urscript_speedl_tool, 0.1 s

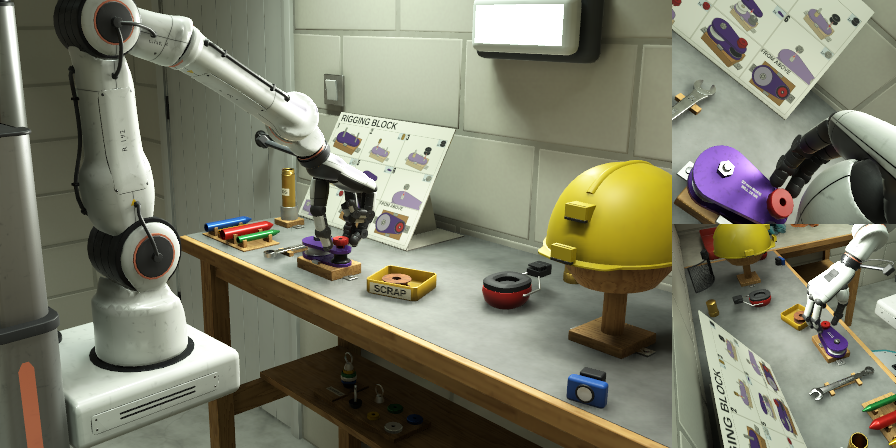R 3 454 1556, 0 100 -2, 76 1 65, 39, tips 21 37 176, 34 97 178, 9 96 178, -14 57 94, -30 55 85. Base. Camera 533, 0 26 96, 100 1 0

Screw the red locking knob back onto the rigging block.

speedl(in_tool([0.000, 0.000, 0.000, -0.04, 0.01, -0.61]), a=5)
rq_move(183)
set_thumb([0.000, 0.000, 0.000])
set_index([0.000, 0.000, 0.000])
set_middle([0.000, 0.000, 0.000])
set_ring([0.000, 0.000, 0.000])
set_little([0.000, 0.000, 0.000])
set_base([0.000, 0.000, 0.00])
